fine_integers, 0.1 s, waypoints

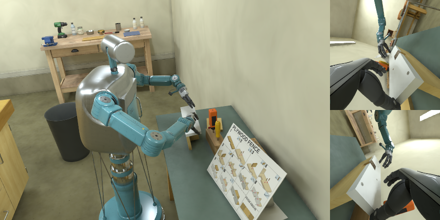R 481 69 144, 44 44 -78, -16 89 42, 86, tips 13 -7 123, 22 94 125, 4 94 125. L 437 320 145, 56 -27 -79, -16 90 -41, 85, tips 14 6 124, 21 -94 125, 4 -94 125. Base. Camera 565 -1404 1055, -16 87 -47, 99 13 -8
48135,6875,14424,-723,25853,6251,8552,1282,-650,12340,2151,9396,12505,388,9409,12502,43750,31993,14462,-3683,25181,-4905,8483,1403,558,12365,2121,-9422,12521,433,-9428,12513,0,0,0

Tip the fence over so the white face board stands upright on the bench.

44432,7465,15662,-729,25971,6332,7032,2263,2855,12339,2147,9413,12503,392,9425,12503,40672,30525,15414,-3747,25188,-5163,6917,2203,-2942,12265,2114,-9459,12510,440,-9395,12512,9,14,3
